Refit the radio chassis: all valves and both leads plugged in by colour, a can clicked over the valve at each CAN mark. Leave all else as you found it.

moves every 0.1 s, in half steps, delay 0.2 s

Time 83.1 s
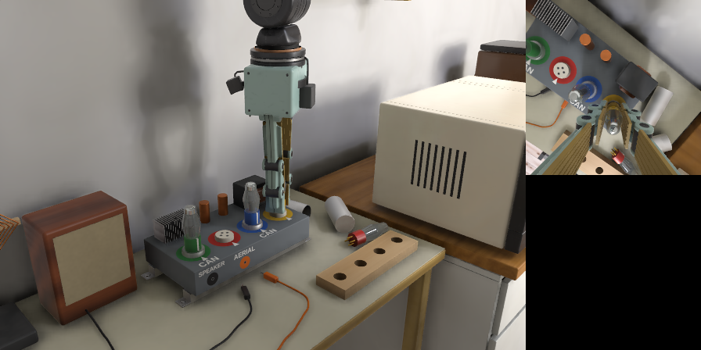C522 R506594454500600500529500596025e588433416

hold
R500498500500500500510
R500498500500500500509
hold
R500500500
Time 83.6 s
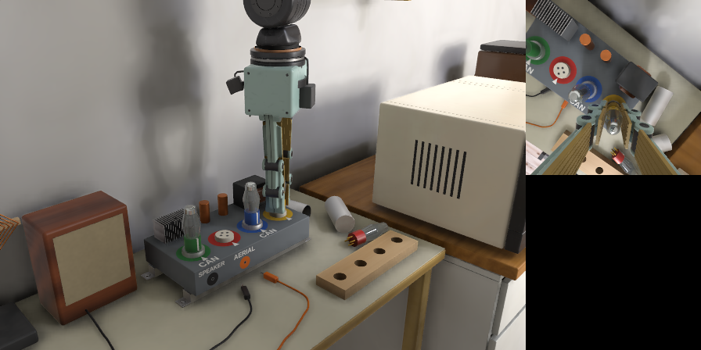C522 R506594454500600500529500596027e588432415

hold
hold
hold
hold
hold
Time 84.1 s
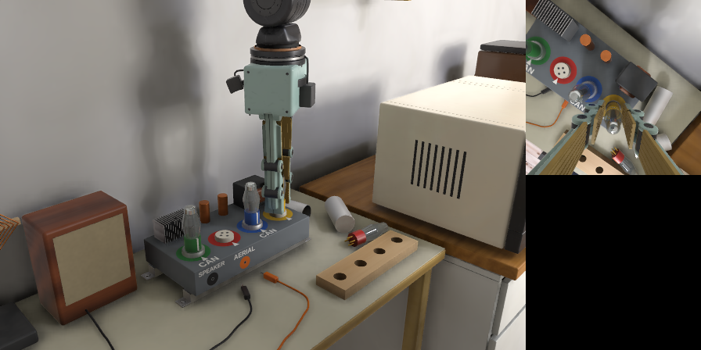C522 R506593454500600500529500596036e588432415

hold
R500486500
R500470500
R500446500
R500430500
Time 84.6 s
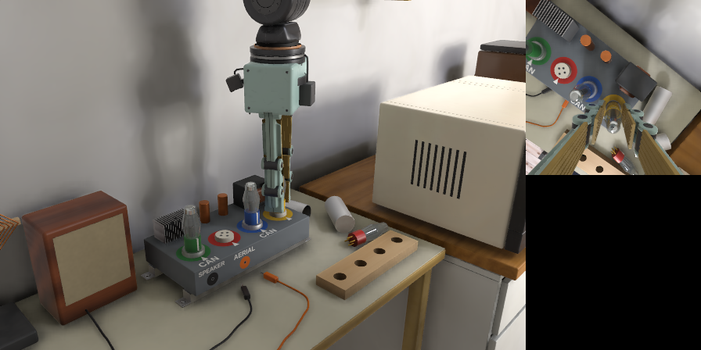C522 R506592454500600500529500596034e588432415

R502418499
R508424498500496500500
R516450499499488498500
R529480497499480498500
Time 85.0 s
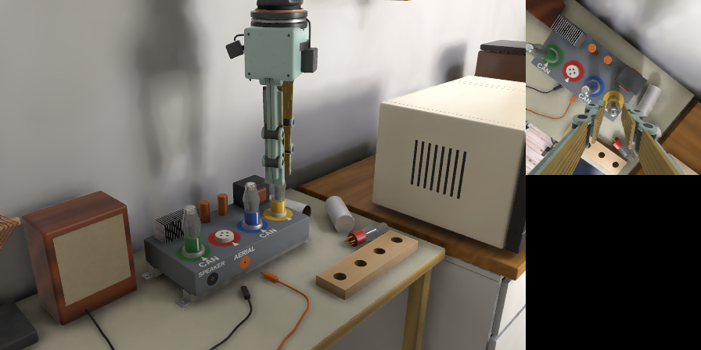C522 R507577454499600500529500596034e593424413

R537512497499472498500
R544532494499466498500
R549540495499462498500
R551542494501462497500
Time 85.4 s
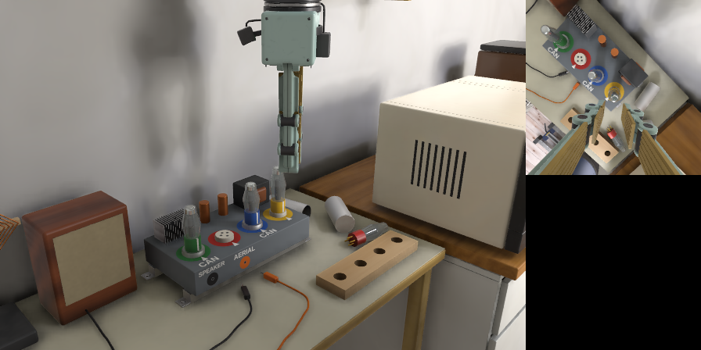C522 R513574453500600500513500599034e597418412

R550538492501464497500
R550542492501464496500
R551542494499464496500
R548540493499464498500
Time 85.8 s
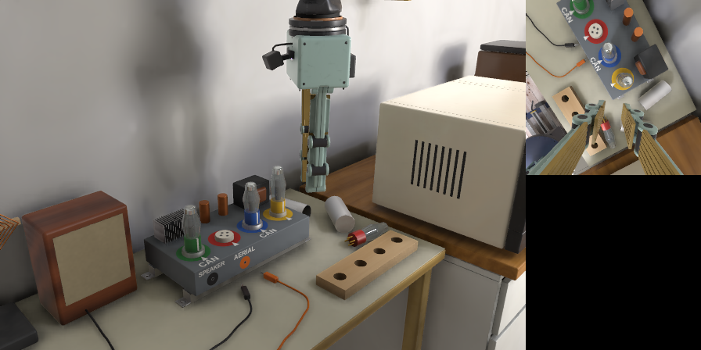C522 R523583451500600501486499599034e599416413

R548540493499464498500
R548540493501464497500
R543540497501468497500
R537536497499474498496
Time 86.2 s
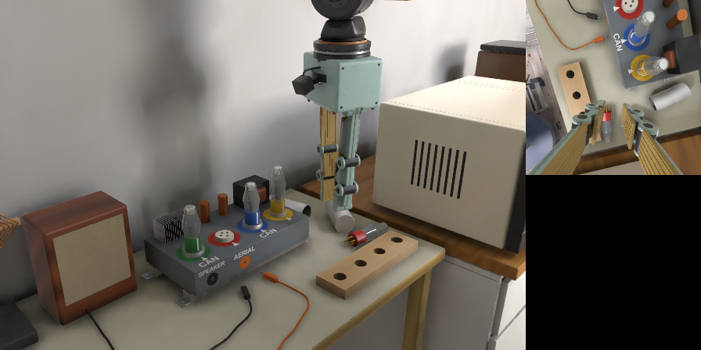C522 R533592450501600501460500592034e600416414

R524526497499484498500
R512518498499492498500
R504508499
hold
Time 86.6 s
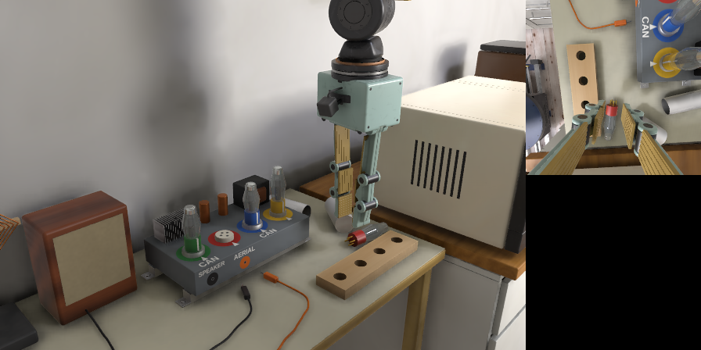C522 R540598449501600501446500584031e599418416

R500500500
hold
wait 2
R500512500
R500526500
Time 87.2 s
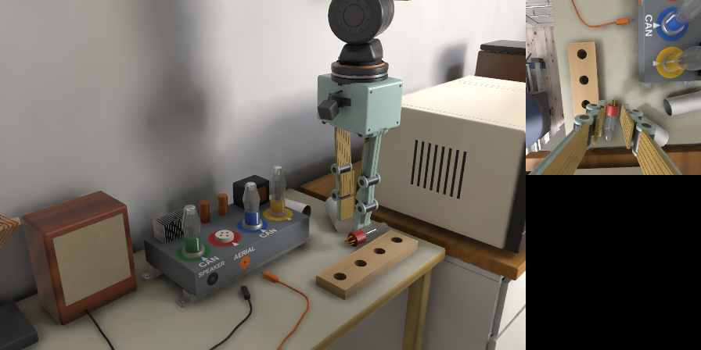C522 R540599449502600501445500584030e599418416

R500540500
R502544499502498499500
R500540500
R500532500
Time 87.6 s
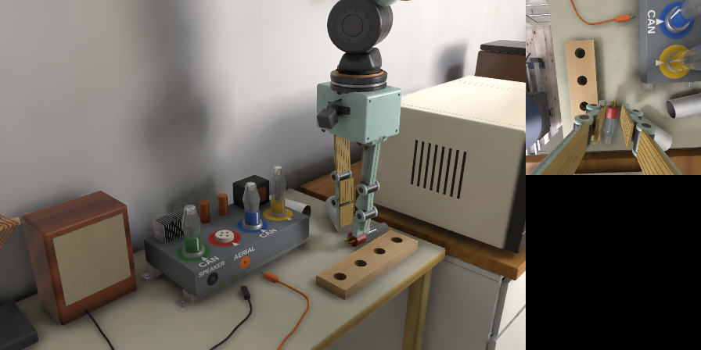C522 R540604449502600501445500584030e597422417

R500520500
R500512500
R500508500500500500487
hold
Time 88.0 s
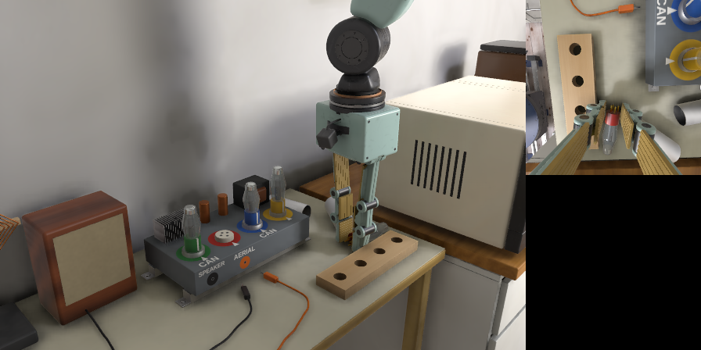C522 R540611449503600502444500583031e594426418

hold
hold
hold
hold
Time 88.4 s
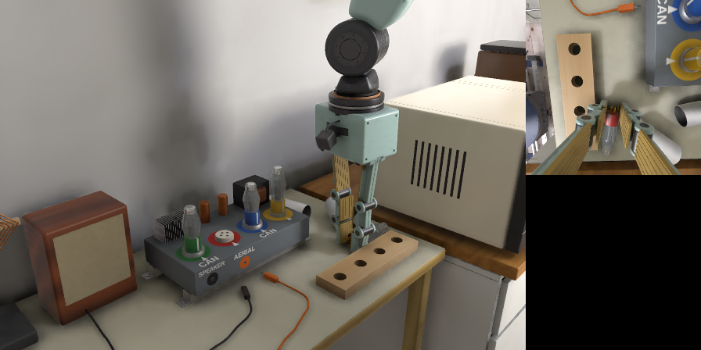C522 R540611449503600502444500583025e593427419

R500504500500500500492
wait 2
R500486500
R498468501
R490450507
R478448515
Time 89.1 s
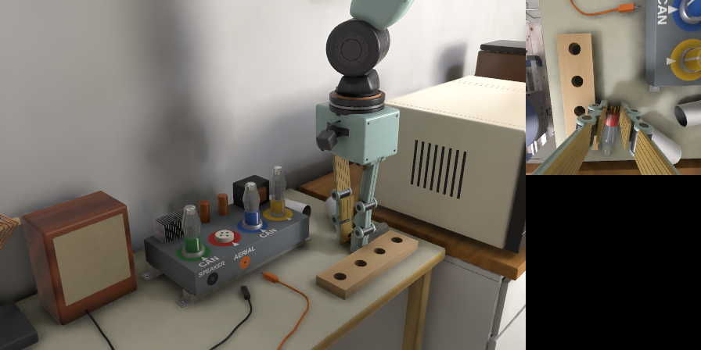C522 R540611449503600502444500583024e594426418

R467458523
R464470526500506500500
R474486519501532502500
R490496507503562501500
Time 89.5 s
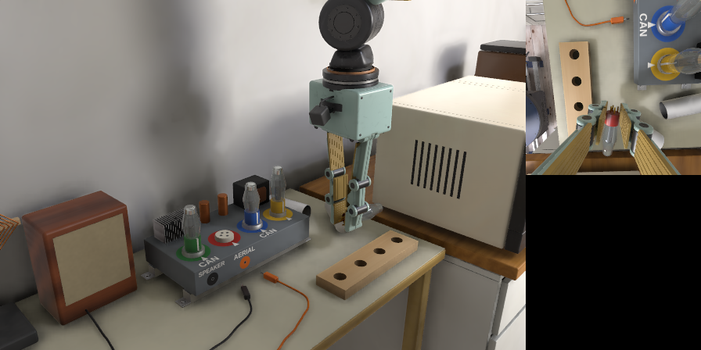C522 R536601452503600502444500583024e597422418

R498500501503580503500
R502500499503584503500
R502498499503584501500
R500498500503584501500
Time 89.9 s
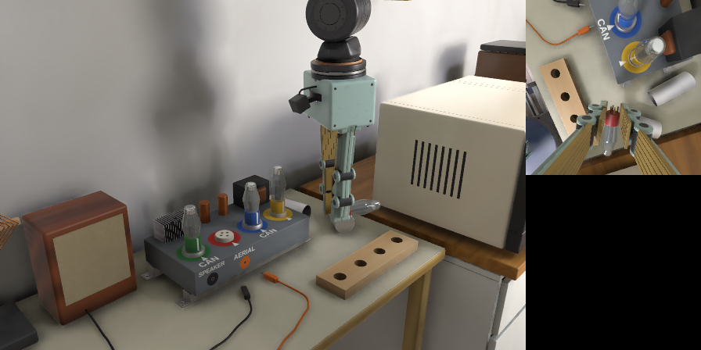C522 R533599454503600501479499598024e596423418

R498500501503584501500
R500500500503586501500
R500500500503586501500
R500500500503586501500
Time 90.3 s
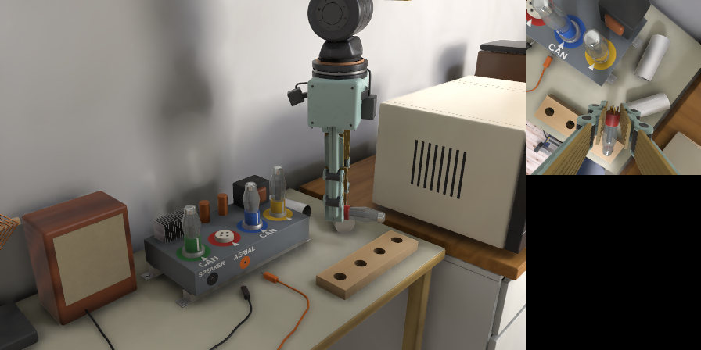C522 R533599454502600502539497592024e597422418

R500500500503586501500
R500500500503586501500
R500500500501584502500
R500500500501586502500
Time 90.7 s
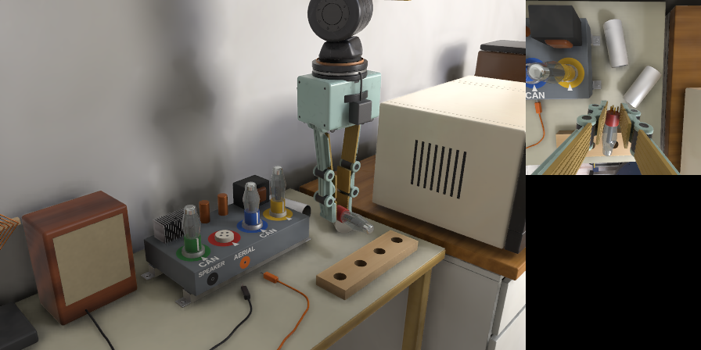C522 R533599454503600502586497551024e596422418

R500500500501586502500
R500500500503582501500
R500504500501574502500
R501522497495548504500
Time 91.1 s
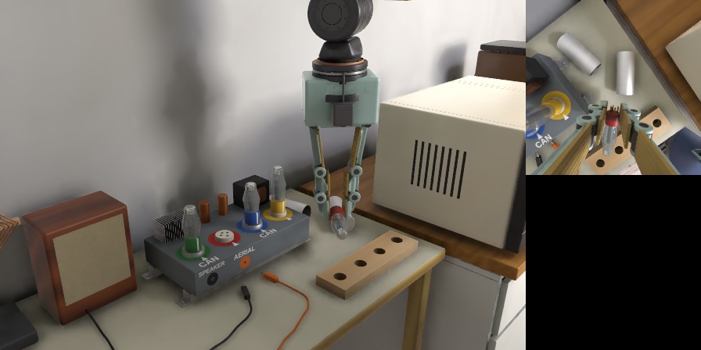C522 R533599454502600501600498492024e597422418

R499544498490518507500
R500554500492502507500
R501548502
R501532502
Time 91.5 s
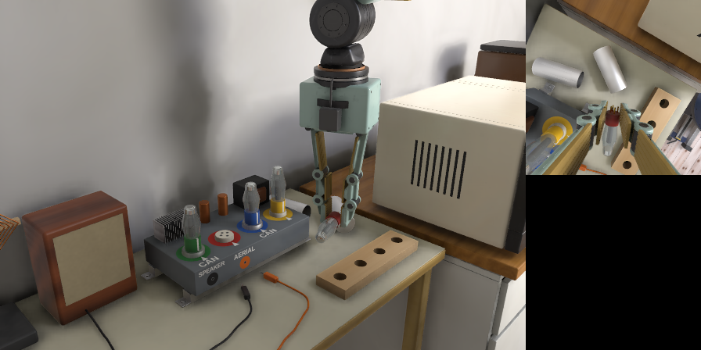C522 R533603454501600498590499457024e596425421

R500522500501500502500
hold
R500502500
hold
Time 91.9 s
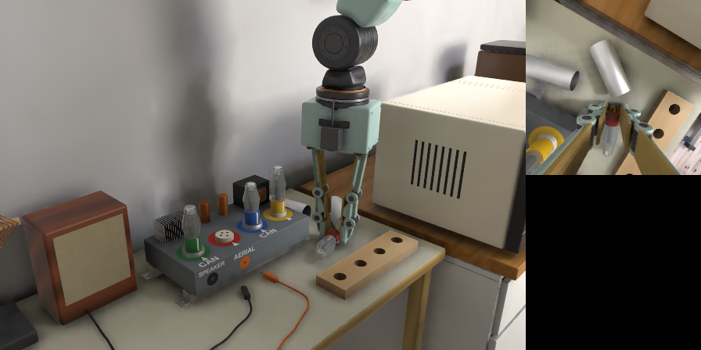C522 R533611454499600497590500457024e594430424

hold
R500502500500502500516
hold
hold
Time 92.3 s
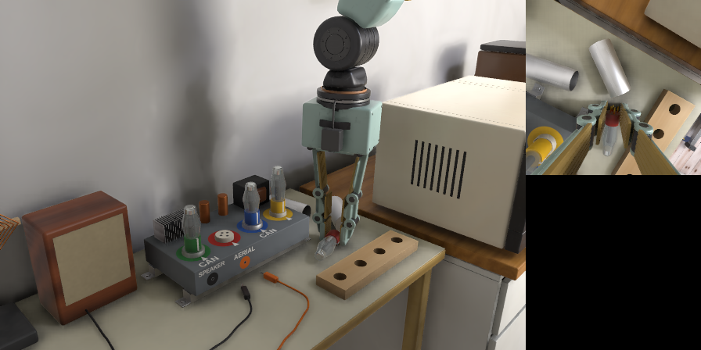C522 R533611454499600497590500457024e594430424

hold
R498500501
hold
hold
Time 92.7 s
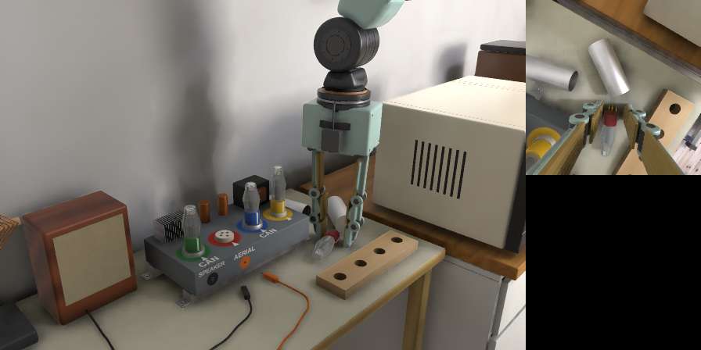C522 R533612454498600497590500456041e594430424

hold
hold
hold
R500490500
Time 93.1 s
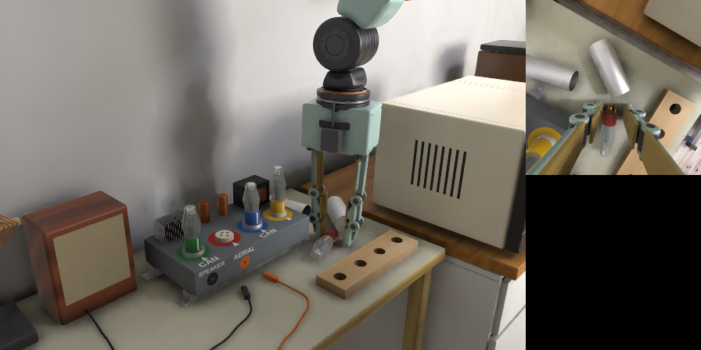C522 R533611454498600497590500456041e594430424

R500478500
R500460500504500499500
R500448500508500498500
R499440498515502493500
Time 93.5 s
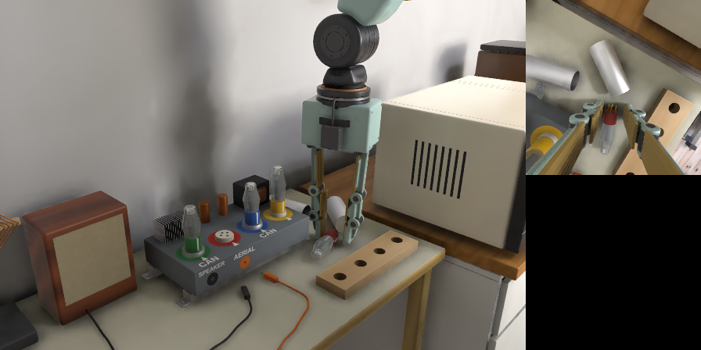C522 R533609454498600497590500456041e594429423

R499440496522502491500
R497448490529502486500
R496456487535502485494
R488470476537502484500
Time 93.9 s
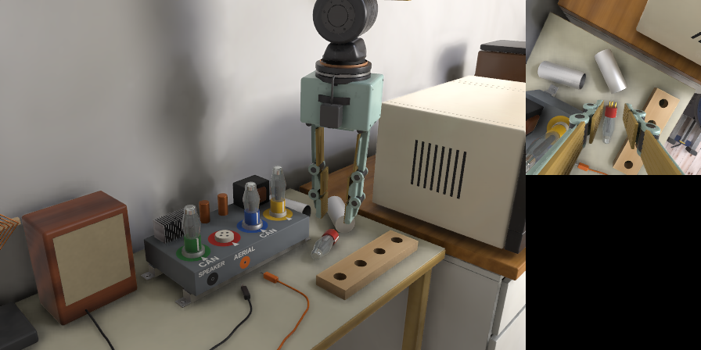C522 R533598454501600506590502456041e597420416

R481480468539502485500
R475492460539502485500
R473500454539502485500
R475510453541502485500
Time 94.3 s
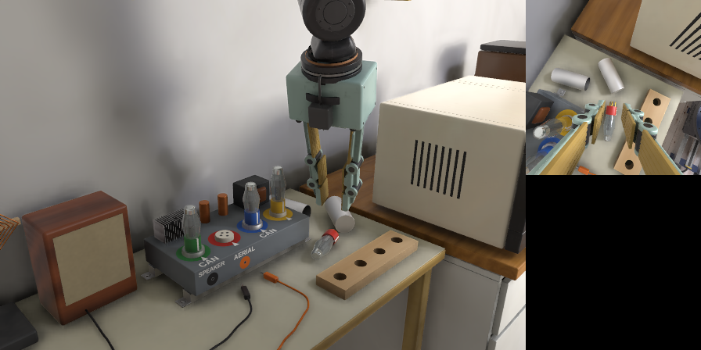C522 R531591450510595529589504455035e592418400

R475516455539502485500
R479524460536502487500
R482528470530502490500
R490526480521500493500
